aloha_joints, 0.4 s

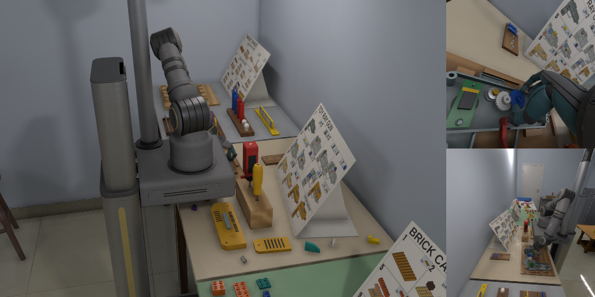R joints -105 46 -25 125 -30 30 142, 213 263 30, -2 2 -100, 87 -49 -3, 19, tips 12 17 91, 15 59 92, 5 37 53. Torso joints 582. Base. Camera -99 -1270 901, 18 87 -46, 98 -20 -1
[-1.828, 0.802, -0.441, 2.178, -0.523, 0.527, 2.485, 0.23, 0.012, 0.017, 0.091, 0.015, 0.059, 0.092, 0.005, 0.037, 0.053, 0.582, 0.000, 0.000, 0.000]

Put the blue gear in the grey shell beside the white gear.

[-1.827, 0.808, -0.440, 2.176, -0.523, 0.523, 2.487, 0.28, 0.012, 0.014, 0.091, 0.015, 0.062, 0.092, 0.005, 0.037, 0.053, 0.582, 0.000, 0.000, 0.000]
